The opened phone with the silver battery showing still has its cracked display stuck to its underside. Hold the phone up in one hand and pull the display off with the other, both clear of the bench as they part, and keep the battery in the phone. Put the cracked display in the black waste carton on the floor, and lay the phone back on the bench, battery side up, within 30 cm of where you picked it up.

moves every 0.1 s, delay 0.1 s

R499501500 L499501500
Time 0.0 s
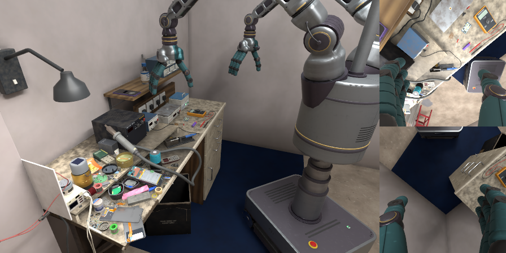C528 R603614693500600501408500462202t500381732i537616735m500616735r463616735e670465629 L468609579499600500592501539202t500620732i537383734m500383734r463383734e549456540

Ri500504499r500504499
Ri500517493r500517493
R500501499i500528487r500528487
Ri500537478r500537478
hold
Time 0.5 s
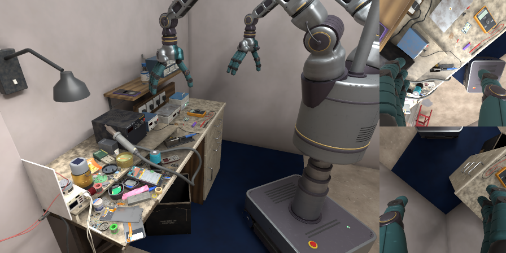C528 R603615693500600501408500462202t500381732i537631729m500616735r463631729e670465629 L468608579499600500592501539202t500620732i537383734m500383734r463383734e549456541

Ri500520485r500520485
Ri500511491r500511491
hold
Rt500501500 Lt500499500i500501500m500501500r500501500
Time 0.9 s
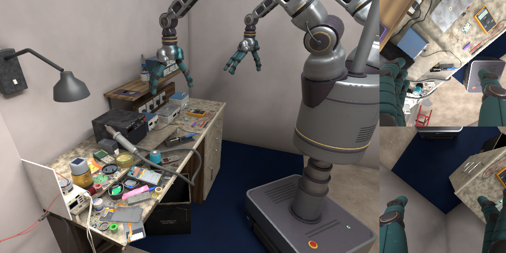C528 R604615693500600501408500462202t500380732i537662708m500616735r463662708e670465629 L468608579499600500592501539202t500620732i537383734m500383734r463383734e549456541

Rt500502501m500498501 L499502495500497500500t500494500i500506500m500506500r500506500
Rt500506502i500495504m500490503r500495504 L499504487501493500500t500488500i500512500m500512500r500512500
Rt500505500i500501500m500496500r500501500 L498506478502488500500t500488500i500512500m500512500r500512500
R499500499m500498499 L496508470503483500500i500500499m500500499r500500499
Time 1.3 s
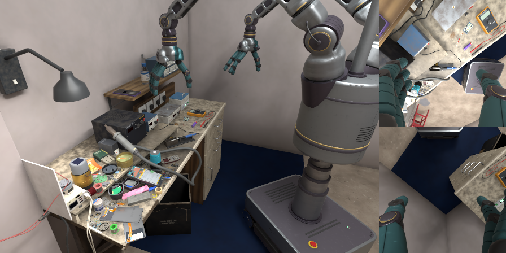C528 R603615693500600501408500462202t500382733i537663707m500614736r463663707e670465629 L468609577499600500590501543196t500614732i537390735m500390735r463390735e549456540

Rm500500498 L496508467503481500500t500496502i500501501m500501501r500501501
Rt500502499m500498499 L496508466502481500500t500504500i500502500m500502500r500502500
Rt500503499m500496499 L497507467502481500500t500500499
R500501500t500504500m500496500 L497508468502481500500t500498499
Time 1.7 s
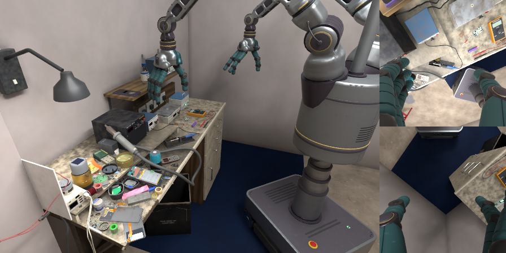C528 R603614693500600501408500462193t500388732i537664707m500609735r463664707e670465629 L466612563499600503574499567184t500608733i537396735m500396735r463396735e549454535

Rt500504500m500496500 L496509466502481500500t500498500
Rt500503500m500495500 L496509467503481501500t500489502i500505501m500505501r500505501
Rt500503500m500495500 L496508467503481501500t500499500i500501500m500501500r500501500
Rt500503500m500495500 L497507467502481500500t500496500i500502500m500502500r500502500
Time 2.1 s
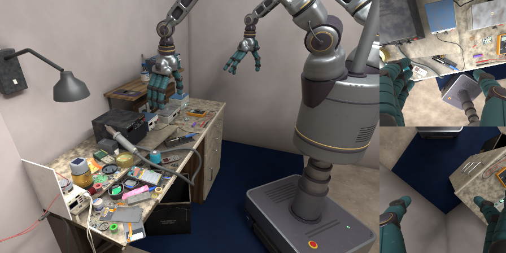C528 R604615693500600501408500462183t500392732i537664707m500603735r463664707e670465629 L465615550497600507552496585175t500603733i537399735m500399735r463399735e548454529

R499501500t500503500m500495500 L496508467502481500500t500492502i500505501m500505501r500505501
Rt500503500m500496500 L496509468502481500500t500502499i500499499m500499499r500499499
Rt500508500m500495500 L497509467502481500500
Rt500502500i500499501m500495501r500499501 L496508467502481501500i500496499m500496499r500496499
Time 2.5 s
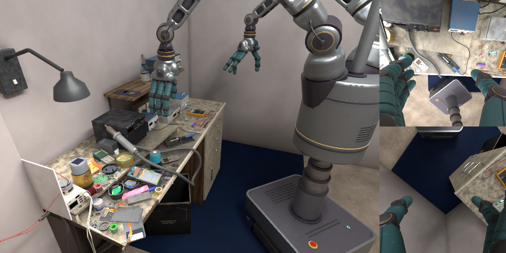C528 R603615693500600501408500462174t500396732i537664707m500598735r463664707e670465629 L464618536495599509527493596170t500600734i537401735m500401735r463401735e547454525

Rt500508502i500493506m500484502r500493506 L496509466502481501500
Rt500501500i500501500m500496500r500501500 L496510468502481500500
Rt500507499m500498499 L496511468502481500500
Rt500500499i500503497m500500499r500503497 L495511468502481501500
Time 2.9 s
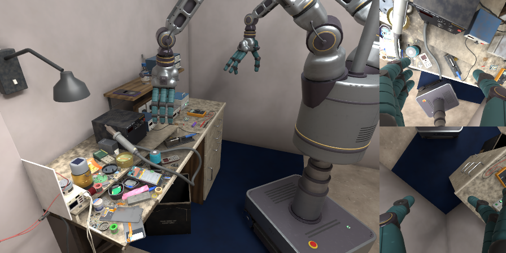C528 R604615693500600501408500462158t500401733i537661709m500588736r463661709e670465629 L462621523492599510499489599177t500604732i537398735m500398735r463398734e546455520

Rt500507501i500495504m500487501r500495504 L495511468502482501500
Rt500502500i500501500m500496500r500501500 L495510468502481501500
Rt500508499m500497499 L494511468502481500500
Rt500503499i500503498m500498499r500503498 L494512468502481500500
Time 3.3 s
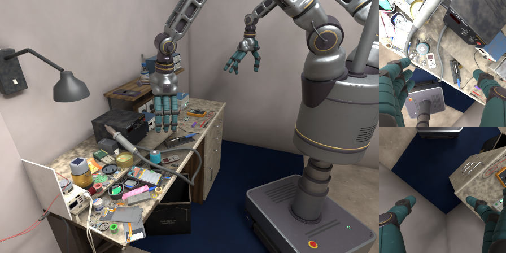C528 R604614693500600501408500462147t500406733i537661709m500581736r463661709e670465629 L461625512489599511475486596178t500604732i537398735m500398735r463398734e543457516

Rt500509500i500494505m500485500r500494505 L494513468501481501500
Rt500500499i500500499m500498500r500500499 L494513469501481501500
Rt500505500i500501499m500499500r500501499 L494513470502481501500
Rt500504500m500503500 L493513469502481501500
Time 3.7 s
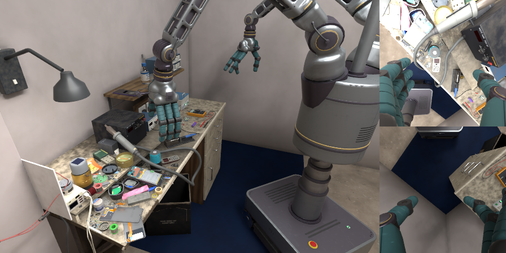C528 R603614693500600501408500462134t500412732i537660710m500574735r463660710e670465629 L458629498486598510449484585178t500604732i537398735m500398735r463398734e540461512

Rt500510500m500498500 L494514469502482501500e493510487
Rt500505500i500498502m500493500r500498502 L493514469501482501500e493511487
Rt500511500i500492507m500481499r500492507 L492513469501481501500e493511489
Rt500503500i500500499m500497500r500500499 L493514470502481501500e492513491
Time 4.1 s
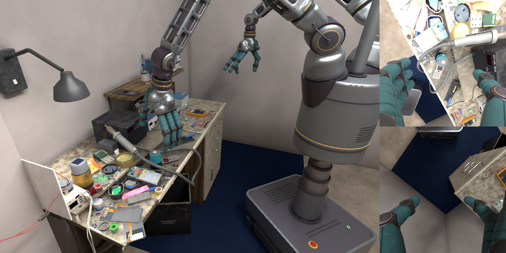C528 R604614693500600501408500462127t500418732i537664707m500573735r463663707e670465629 L455635484482598509426481565178t500604732i537398735m500398735r463398734e537466507

Rt500508500i500502498m500499500r500502498 L494515469502481501500e492513492
Rt500501500i500503497m500496500r500503497 L493514470502481501500e492514491
Rt500508500i500494505m500482498r500494505 L493514469501481501500e492515492
Rt500502500i500501500m500498500r500501500 L492514470501481501500e492515492
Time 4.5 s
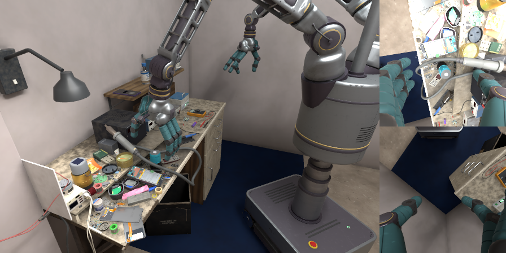C528 R603614693500600501408500462114t500424732i537663707m500566735r463663707e670465629 L452641472480598508411479541178t500604732i537398735m500398734r463398734e533472504

Rt500507499m500502500 L492521474501484501500
Rt500505500m500506501 L490529483501489501500
Rm500499500 L492535492500495501500
Rt500505500 L492532500499498501500
